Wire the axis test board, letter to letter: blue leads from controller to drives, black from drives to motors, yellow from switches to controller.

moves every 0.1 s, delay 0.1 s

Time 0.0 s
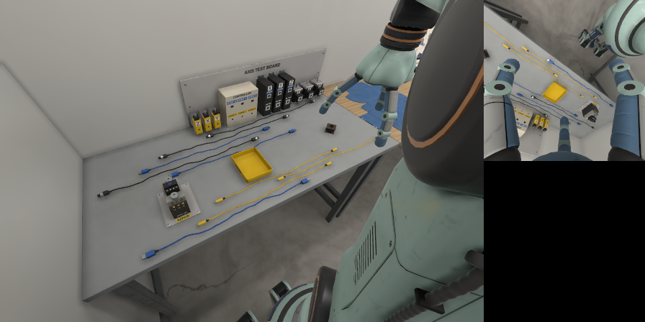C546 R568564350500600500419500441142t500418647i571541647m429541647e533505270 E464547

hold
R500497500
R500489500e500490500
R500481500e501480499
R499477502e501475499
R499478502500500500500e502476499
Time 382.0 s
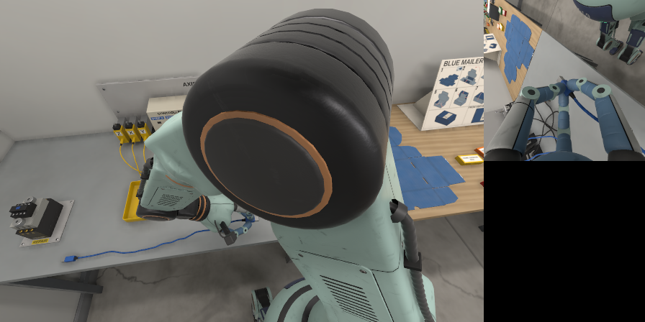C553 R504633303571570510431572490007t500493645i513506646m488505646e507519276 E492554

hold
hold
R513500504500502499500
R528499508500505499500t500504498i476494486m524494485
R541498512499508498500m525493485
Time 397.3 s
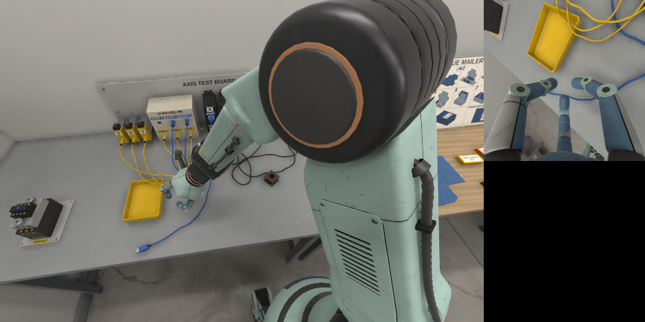C553 R447643321441580496579559514028t500478647i519511647m481511646e518521290 E492554

R483516455494480512500
R482520456494484508500
R484523465495490503500
R488523476497494500500
R492520487
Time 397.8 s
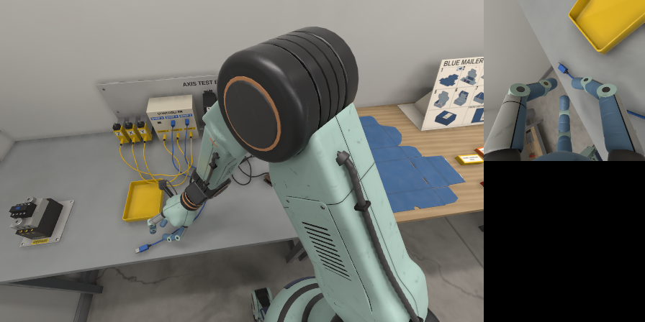C553 R438653299434570471564572528028t500478647i519511647m481511646e506531295 E492554

R496515495
R498508498
hold
hold
hold
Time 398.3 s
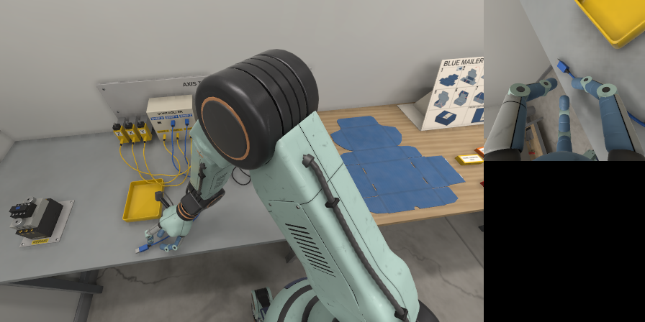C553 R436658296435570470563572529028t500478647i519511647m481511646e503534296 E492554

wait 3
R492502500
R483505499
R479507498
R479509497
R483509497501500501500
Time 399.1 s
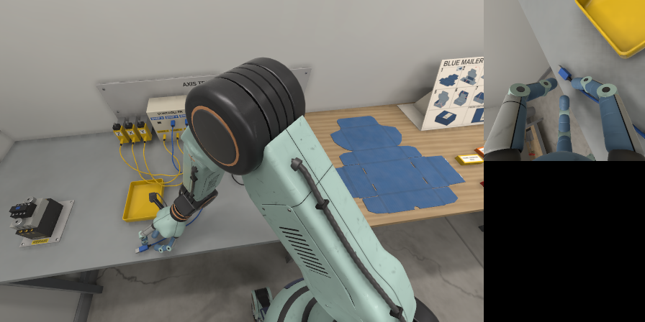C553 R429660296435570469563572529028t500478647i519511647m481511646e498538295 E492554

R487510496
R490508496
R492507496
R495505497
R498504499t500505500i495497500m504498500
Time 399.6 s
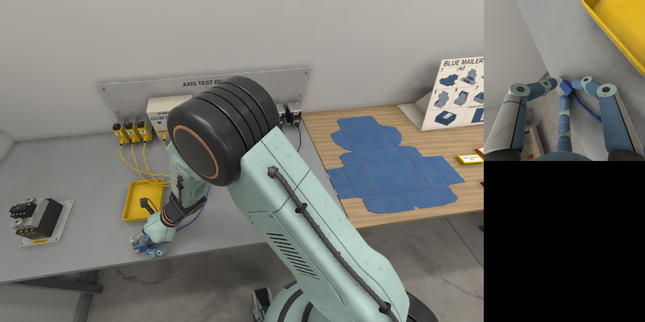C553 R423665294435569470563572530028t500478647i519511647m481511646e493542295 E492554

R500503501
R500503501t500505500i495498500m504498500
R500503500t500505500i495498500m504498500
Rt500505500i495499500m504499501
R500502500t500505500i499502500m499502501
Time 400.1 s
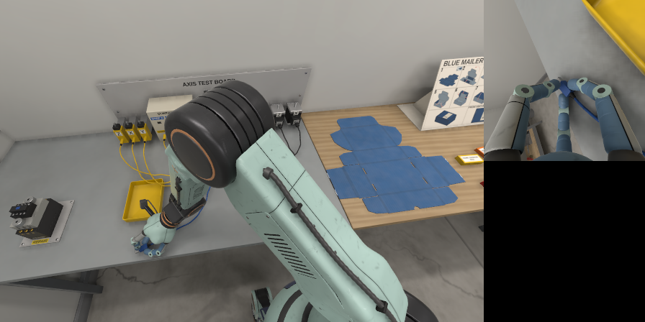C553 R423666294434569470563572529014t500485647i514505647m485506646e493543295 E492554

Rt500505500m499503500
R499502500t500505500
Rt500501500i498501500m502502500
R500502499t500504497i493498497m508498497
Rt500507495i488495494m513495495
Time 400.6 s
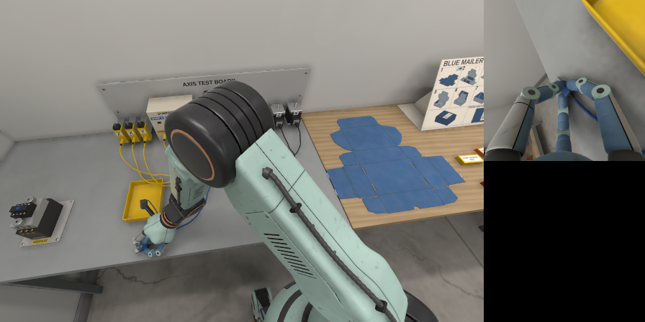C553 R423666294434569470563572529011t500490647i513505646m485506646e493543296 E492554

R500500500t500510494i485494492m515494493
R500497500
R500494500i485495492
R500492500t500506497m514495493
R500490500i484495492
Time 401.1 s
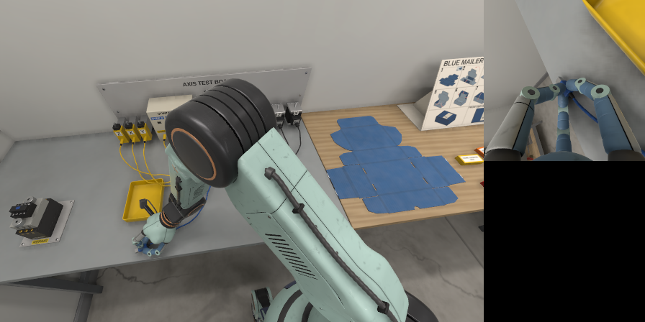C553 R423664294434569470563572530007t500494644i512505646m487505646e494541295 E492554

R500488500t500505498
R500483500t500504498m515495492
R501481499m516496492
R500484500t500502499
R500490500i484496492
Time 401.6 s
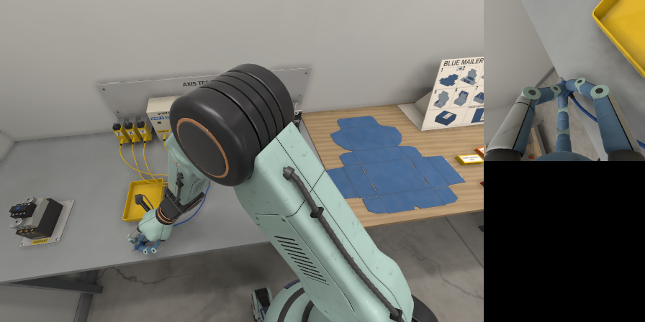C553 R423656294434569470563572530005t500495644i512504646m486505646e498535292 E492554

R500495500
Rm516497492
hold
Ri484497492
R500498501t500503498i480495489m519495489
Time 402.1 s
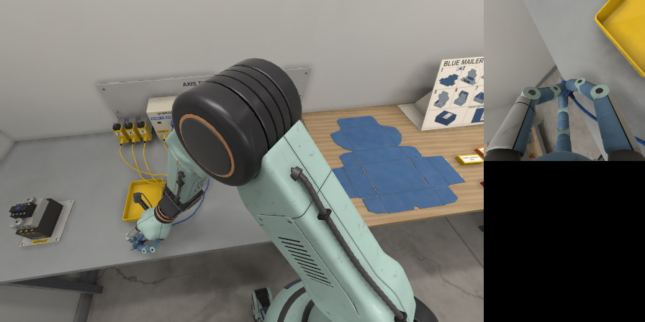C553 R423655293434569470563572530005t500495644i512504646m486505646e498534291 E492554

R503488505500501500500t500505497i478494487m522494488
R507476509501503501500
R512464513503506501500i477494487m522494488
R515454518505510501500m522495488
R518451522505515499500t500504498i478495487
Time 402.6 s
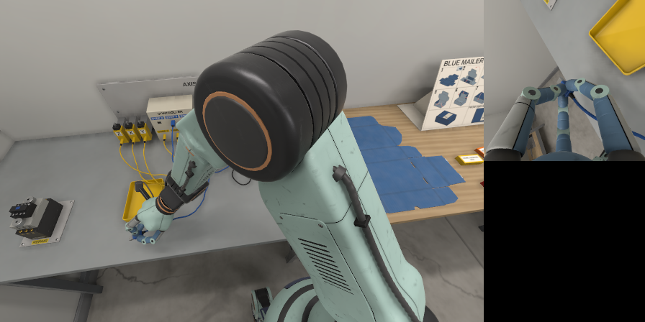C553 R427640300431569479564572527005t500496643i512504646m487505645e509523286 E492554

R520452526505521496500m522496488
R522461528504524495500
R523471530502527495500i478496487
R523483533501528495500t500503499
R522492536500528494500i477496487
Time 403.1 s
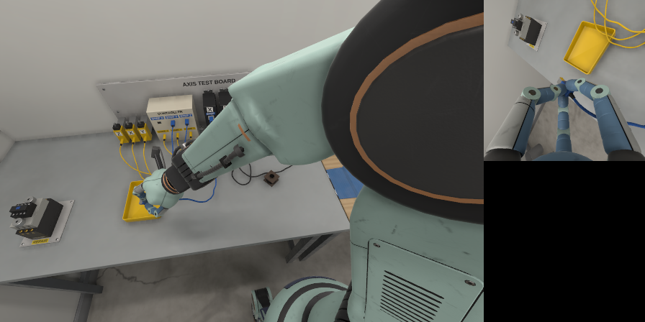C553 R440620317435575515575566498005t500496643i512504646m487505645e528510273 E492554

R516498539500528495500
R508500543501529497500
R498502546501529499500t500502499
R488501548502529501500
R479501546504528503500m523496487
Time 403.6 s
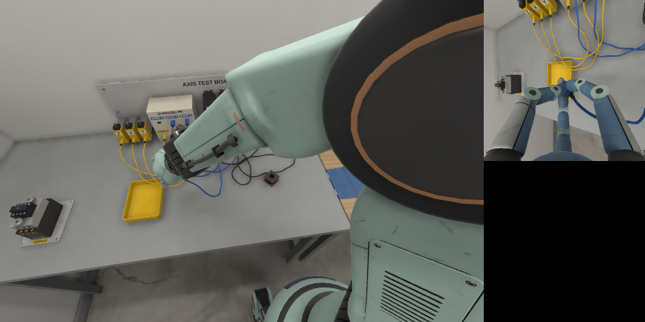C553 R443620341454577544566563459005t500496644i512505646m487505645e523512276 E492554

R474501545505527504500
R471504543506527506500t500501499
R471508542507527507500i476496486
R471515542507526508500t500501500
R471523544507525509500
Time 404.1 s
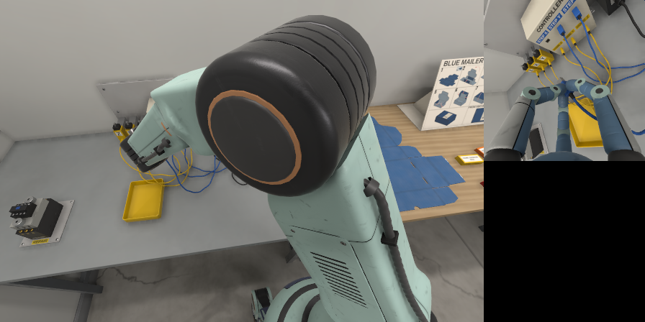C553 R430623365475567570532574440005t500495644i512505646m487505645e503527285 E492554

R473529545507521509500t500501500
R477530544507517508500
R483526542506512506500
R489519537505506505500m524496487
R493512529503502503500
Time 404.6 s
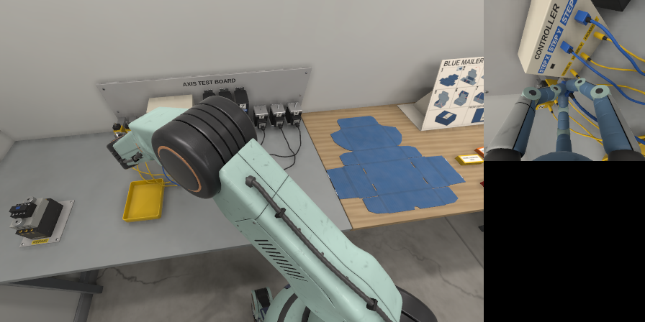C553 R420635388488557581505582443005t500495644i512505646m487505645e487551296 E492554

R496508520
R497504510
hold
hold
R500501500
hold
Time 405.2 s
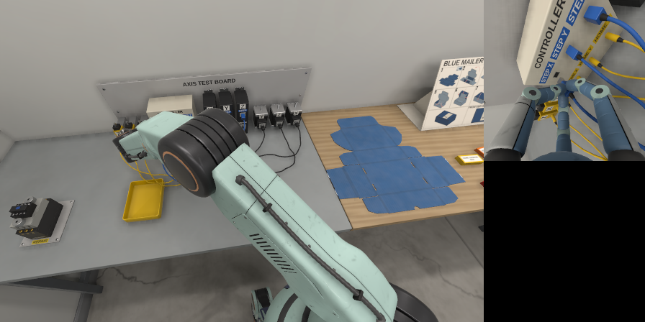C553 R419637394488556582504583444005t500495644i512505646m487505646e486556299 E492554

hold
hold
R498502505502501499500
R496504510503502499500
R497504509
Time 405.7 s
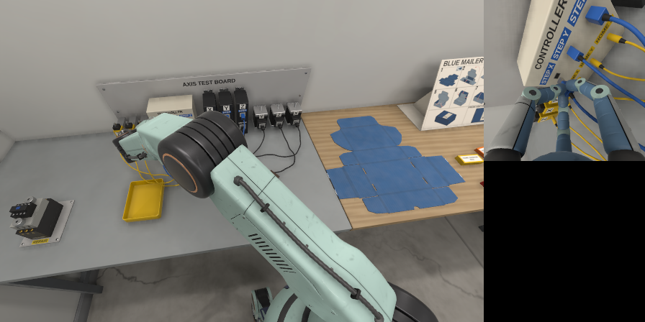C553 R418638396490554583504584446005t500495644i512505646m487505646e484559300 E492554

R499501505
R500499504m524496486
R499499504
R499500504
R499500503
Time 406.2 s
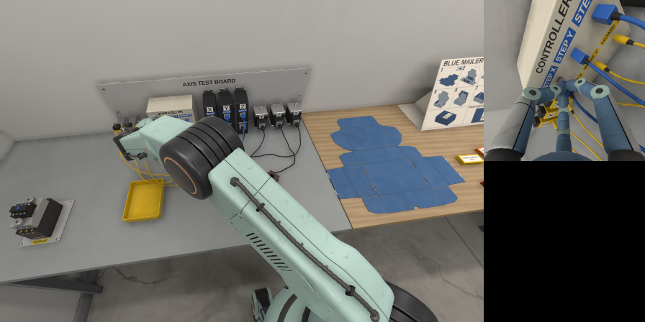C553 R418638399490554583504584446005t500496644i512505646m487505645e484562301 E492554

R500500503
R500501503
R499501503
hold
hold
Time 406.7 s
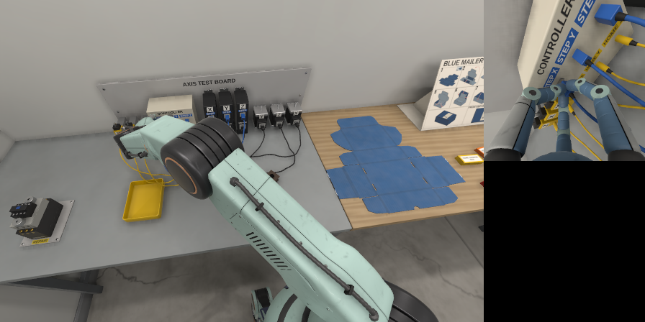C553 R417638400490554584504584446005t500496644i512505646m487506645e484562301 E492554

hold
Rt500507496i466490474m534489475
Rt500514491i460485464m540485465
R499500503t500514491i459485463m540485464
R499500504t500513492i459485463m540485463
R499501505t500512493i461487466m539486466
R499501506t500511493m538486467
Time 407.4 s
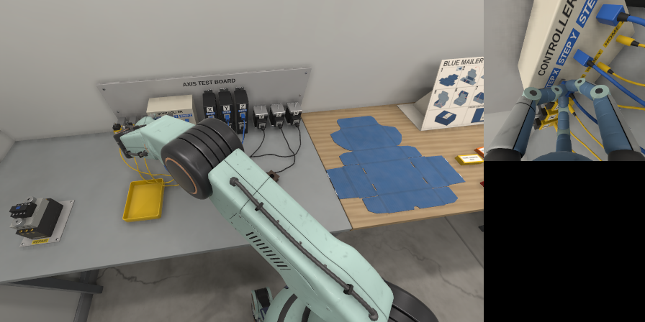C553 R417638401490554583504584446003t500498643i511504645m488505645e484563302 E492554

hold
Rt500508495i469486475m530486477
R500501503t500503499i488496494m512496494
R500501502t500499500i501501500m499501500
R500501501t500497500i502502500m498502500
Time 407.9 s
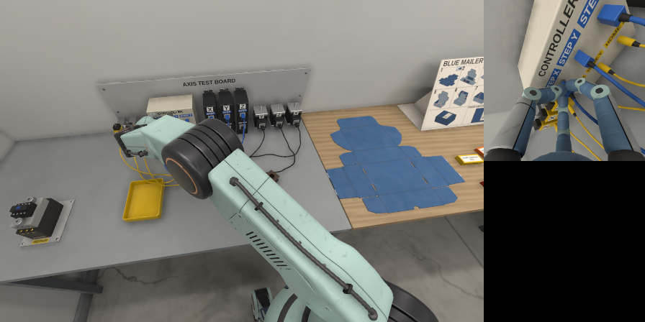C553 R417638401490554583504584446005t500497643i513505646m486506646e484563302 E492554

R500501500t500495500i504502500m497502500
R500501499t500486502i505505500m495504500
R500501498t500485503i505505501m494506501
Rt500490503i502503501m497504501
Ri500501501m501500501
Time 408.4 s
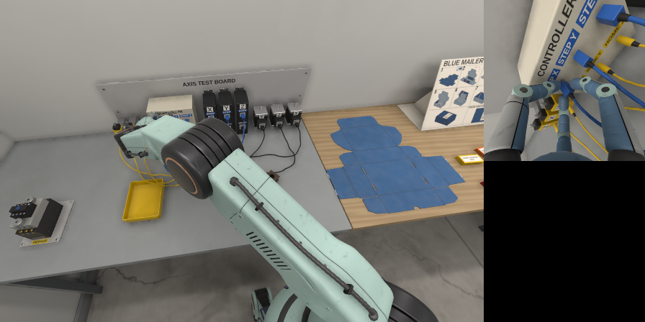C553 R417638400490554584504584446025t500481646i518510646m480511646e484563301 E492554

Rt500499501
hold
hold
Rm501500500
R500500500501500500500
R501502497506500500500
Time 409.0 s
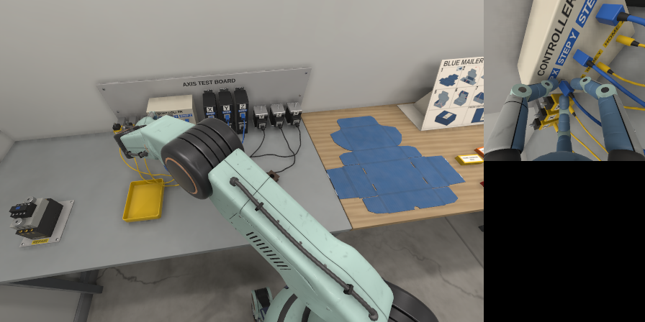C553 R417638400490554584504584446024t500481647i518510647m482510647e484563301 E492554

R501504494511500500500
R501505492513499501500
R501505492513499501500
R501505493513499501500
R501505493512499501500
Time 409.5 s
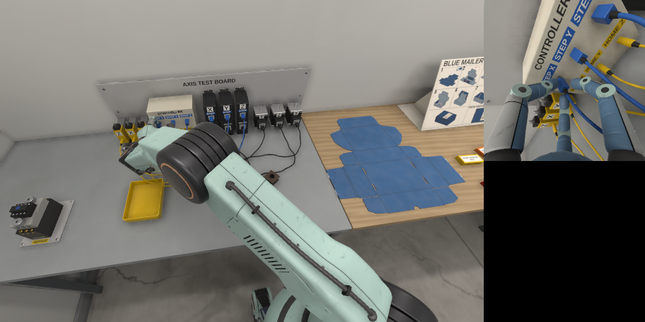C553 R418640397488535593504594465024t500481647i517510647m483510647e481565299 E492554

R500503496508499500500
hold
hold
Rt500505500i495497500m504497500
hold
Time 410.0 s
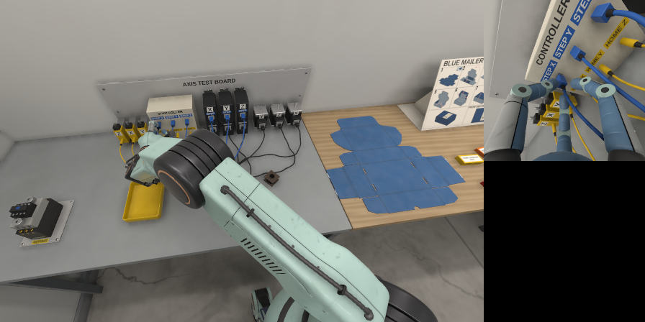C553 R418641396487526596504596474024t500481647i517510647m483510647e480567299 E492554

Rt500505500m505497500
Rt500505500i495497500m505497500
Rt500505500i495497500m505498500
Rt500501500i495497500m505497500
Ri495497500m505497500
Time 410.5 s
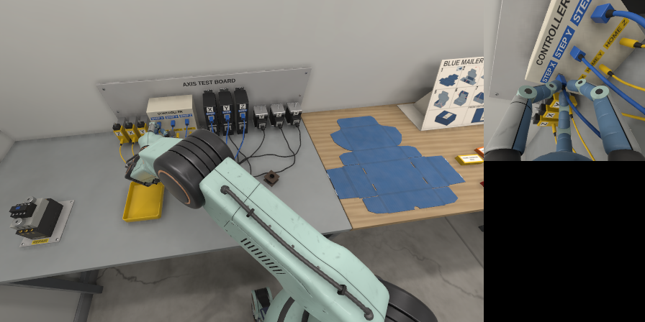C553 R418640396487526596504596474008t500488647i510506647m490506647e480567299 E492554

Rt500499499i495497499m505497499
Rt500503499i498499499m503499499
Rt500512495i487493492m513493492
Rt500520490i477488483m523487483
Rt500523485i471484475m529484475
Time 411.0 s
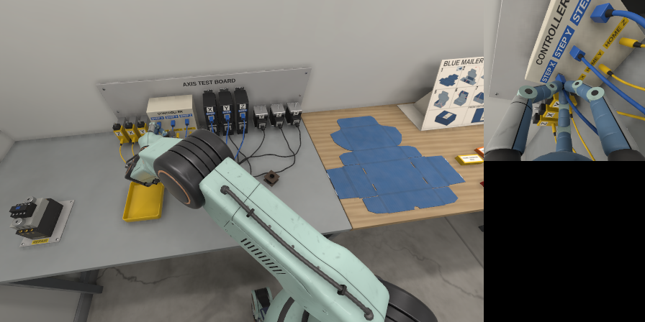C553 R418641396487526596504596474002t500491646i508504647m492504647e480567299 E492554

Rt500522486
hold
Rt500521487
Rt500516491i477487483m523487483
Rt500515492i479488485m521487485
R501500500499499500500
R501499501498499500500
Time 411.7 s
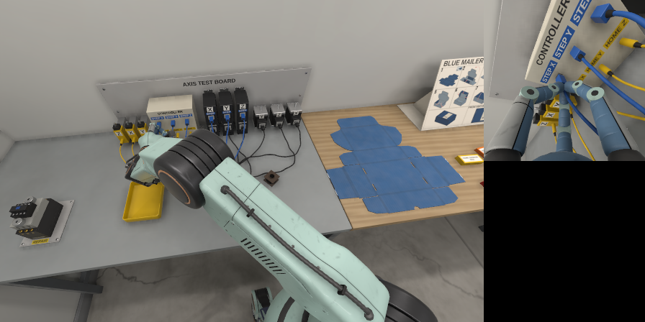C553 R418640396487527595504596474001t500491646i507504647m492505647e481566299 E492554

R500499503498499500500
R499499505t500516491i477487483m523487483
R499500507t500518489i475486480m525485480
R499500509t500520487i472484477m528484477
R499500510t500521487i471484476m529483476
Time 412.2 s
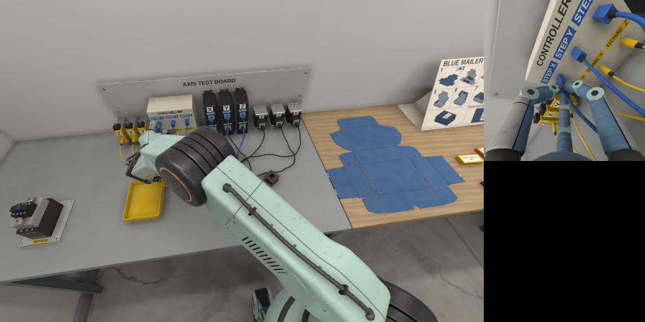C553 R418640397486528595504596472001t500492645i507504647m492505647e481566300 E492554

R498500510t500520487i472484477m528483477
R498500513t500516490i477487482m523486482
R498500514t500512493i481489487m519489487
R498500515t500508496i486492491m514491491
Rt500503499i492495496m508494496
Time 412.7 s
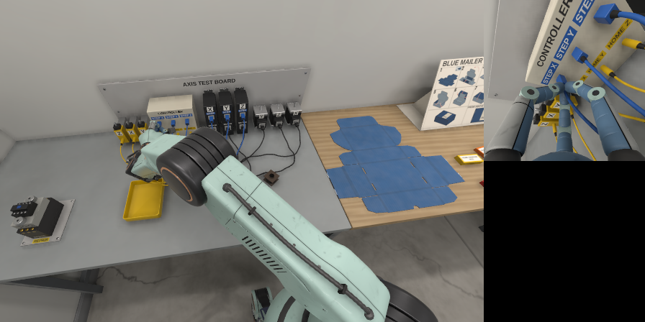C553 R417640398486529595505596471002t500492645i508505646m492506647e481567301 E492554

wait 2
R499501511t500501500i494495497m506495497
R499501507t500494501i501500499m499499499
R500501504t500487501i510505500m490504500
R500501501t500484502i512506500m488506500
R501500498t500483503i512506501m488506501
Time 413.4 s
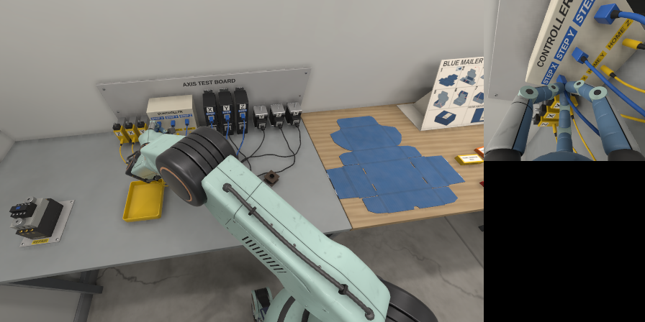C553 R418640397486528595504596472012t500486645i512507646m488507646e481566300 E492554

R500500494t500493501i507504501m494503501
R500498494t500499500i503502500m498501500
R501497494
R502493490
R501489484
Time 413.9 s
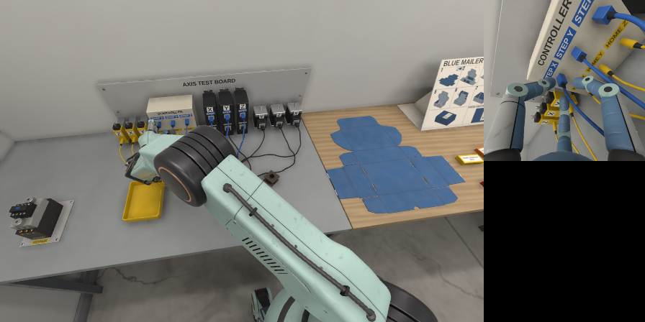C553 R418639394486528595504596472031t500476647i520512646m480512647e482563298 E492554

R498486474
R494486464
R487489456
R482493451t500494500i505503500m494503500
R479497449t500482500i515509500m484509500
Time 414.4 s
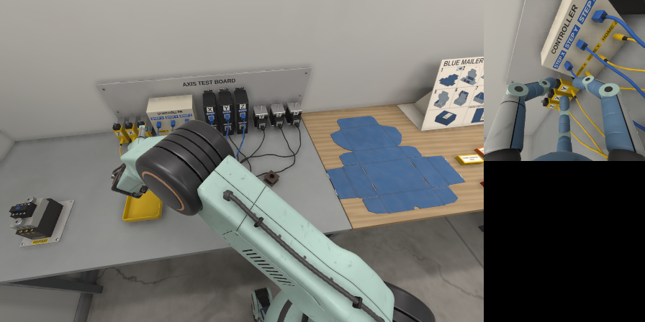C553 R414633376485528595504596472031t500476647i521512646m480512647e479554287 E492554

R479500452t500472500i524514500m475514500
R480501458
R483502465
R487502474
R490501480i502501500
